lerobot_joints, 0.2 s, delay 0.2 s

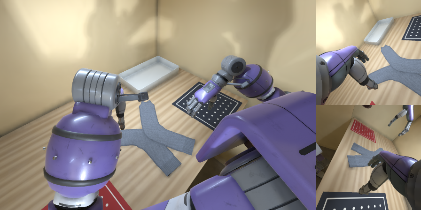R joints 60 25 -39 115 71 -91 -33, 393 -10 119, 0 0 -100, -8 100 0, 82, tips 15 -2 124, 21 95 126, 4 95 125, -12 96 122. L joints 30 57 19 132 63 -95 19, 408 327 229, 0 0 -100, -99 15 0, 81, tips 15 2 124, 21 -94 126, 4 -95 125, -12 -95 122. Torso joints 440. Base. Camera 80 335 596, 63 -27 -72, -38 -93 2
{"right_j1.pos": 60.5, "right_j2.pos": 25.2, "right_j3.pos": -39.0, "right_j4.pos": 114.5, "right_j5.pos": 70.7, "right_j6.pos": -91.2, "right_j7.pos": -33.3, "right_grip.pos": 85, "right_thumb_x.pos": 15.3, "right_thumb_y.pos": -1.9, "right_thumb_z.pos": 124.4, "right_index_x.pos": 21.0, "right_index_y.pos": 94.5, "right_index_z.pos": 125.6, "right_middle_x.pos": 4.0, "right_middle_y.pos": 95.4, "right_middle_z.pos": 125.3, "right_ring_x.pos": -12.5, "right_ring_y.pos": 95.5, "right_ring_z.pos": 121.6, "left_j1.pos": 30.1, "left_j2.pos": 56.9, "left_j3.pos": 19.5, "left_j4.pos": 132.4, "left_j5.pos": 63.4, "left_j6.pos": -95.2, "left_j7.pos": 19.0, "left_grip.pos": 85, "left_thumb_x.pos": 15.3, "left_thumb_y.pos": 1.5, "left_thumb_z.pos": 124.4, "left_index_x.pos": 21.0, "left_index_y.pos": -94.5, "left_index_z.pos": 125.6, "left_middle_x.pos": 4.0, "left_middle_y.pos": -95.0, "left_middle_z.pos": 125.3, "left_ring_x.pos": -12.5, "left_ring_y.pos": -95.4, "left_ring_z.pos": 121.6, "t1.pos": 440.3, "forward.pos": 0.0, "left.pos": 0.0, "turn_left.pos": 0.0}

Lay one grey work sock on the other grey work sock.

{"right_j1.pos": 62.5, "right_j2.pos": 15.5, "right_j3.pos": -49.1, "right_j4.pos": 108.4, "right_j5.pos": 68.9, "right_j6.pos": -91.2, "right_j7.pos": -40.6, "right_grip.pos": 48, "right_thumb_x.pos": 15.2, "right_thumb_y.pos": 17.5, "right_thumb_z.pos": 124.4, "right_index_x.pos": 20.9, "right_index_y.pos": 75.8, "right_index_z.pos": 125.6, "right_middle_x.pos": 4.1, "right_middle_y.pos": 75.9, "right_middle_z.pos": 125.3, "right_ring_x.pos": -12.4, "right_ring_y.pos": 75.9, "right_ring_z.pos": 121.7, "left_j1.pos": 42.2, "left_j2.pos": 56.3, "left_j3.pos": 3.3, "left_j4.pos": 123.3, "left_j5.pos": 68.8, "left_j6.pos": -88.1, "left_j7.pos": 4.4, "left_grip.pos": 47, "left_thumb_x.pos": 15.2, "left_thumb_y.pos": -18.3, "left_thumb_z.pos": 124.4, "left_index_x.pos": 21.0, "left_index_y.pos": -75.8, "left_index_z.pos": 125.6, "left_middle_x.pos": 4.1, "left_middle_y.pos": -75.6, "left_middle_z.pos": 125.3, "left_ring_x.pos": -12.5, "left_ring_y.pos": -75.8, "left_ring_z.pos": 121.6, "t1.pos": 440.3, "forward.pos": 0.0, "left.pos": 0.0, "turn_left.pos": 0.0}
